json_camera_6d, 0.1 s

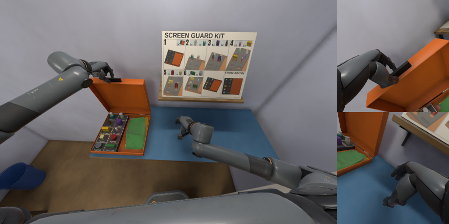R 66 99 663, -21 54 81, -16 -84 52, 70, tips 17 3 124, 27 90 125, 6 90 125, -16 90 121. L -323 -184 614, 5 39 92, -16 91 -38, 5, tips 17 -31 124, 25 -61 125, 6 -44 75, -13 -40 66. Base. Head -5 50. Camera 718, 0 -64 -77
{"right": {"position": [0.066, 0.099, 0.663], "rotation": [-0.964, 0.024, -0.267, -0.164, -0.840, 0.517], "gripper": 0.070, "thumb": [0.017, 0.003, 0.124], "index": [0.027, 0.090, 0.125], "middle": [0.006, 0.090, 0.125], "ring": [-0.016, 0.090, 0.121]}, "left": {"position": [-0.323, -0.184, 0.614], "rotation": [0.987, 0.125, -0.103, -0.155, 0.913, -0.377], "gripper": 0.005, "thumb": [0.017, -0.031, 0.124], "index": [0.025, -0.061, 0.125], "middle": [0.006, -0.044, 0.075], "ring": [-0.013, -0.040, 0.066]}, "base": [0.000, 0.000, 0.000], "head": [-0.087, 0.874]}

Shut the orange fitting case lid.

{"right": {"position": [0.066, 0.099, 0.662], "rotation": [-0.964, 0.025, -0.266, -0.164, -0.840, 0.517], "gripper": 0.070, "thumb": [0.017, 0.003, 0.124], "index": [0.028, 0.090, 0.125], "middle": [0.006, 0.090, 0.125], "ring": [-0.016, 0.090, 0.121]}, "left": {"position": [-0.325, -0.160, 0.597], "rotation": [0.987, 0.126, -0.102, -0.152, 0.935, -0.320], "gripper": 0.005, "thumb": [0.017, -0.031, 0.124], "index": [0.025, -0.061, 0.124], "middle": [0.006, -0.044, 0.075], "ring": [-0.013, -0.040, 0.067]}, "base": [0.000, 0.000, 0.000], "head": [-0.085, 0.873]}
